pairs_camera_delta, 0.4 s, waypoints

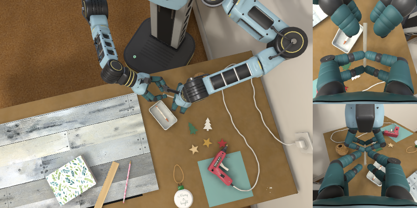R 25 -45 944, 83 32 45, -28 95 -16, 12, tips 19 -15 130, 19 14 130, -19 14 130, -19 -14 130. L 93 -19 982, -17 12 98, 28 -95 16, 0, tips 19 7 108, 19 -7 108, -19 -7 108, -19 7 108. Camera 1085, 0 -17 -99

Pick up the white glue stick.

R: position x=+16 y=+5 z=+1 rotation rx=-0.4 ry=-0.1 rz=-0.5 grip=-1 thumb thumb_x=+0 thumb_y=+0 thumb_z=+1 index index_x=+0 index_y=+2 index_z=+1 middle middle_x=+0 middle_y=+1 middle_z=+1 ring ring_x=+0 ring_y=-2 ring_z=+1 | L: position x=+0 y=+0 z=+0 thumb thumb_x=+0 thumb_y=-8 thumb_z=-7 index index_x=+0 index_y=+13 index_z=-12 middle middle_x=+0 middle_y=+13 middle_z=-11 ring ring_x=+0 ring_y=-13 ring_z=-11
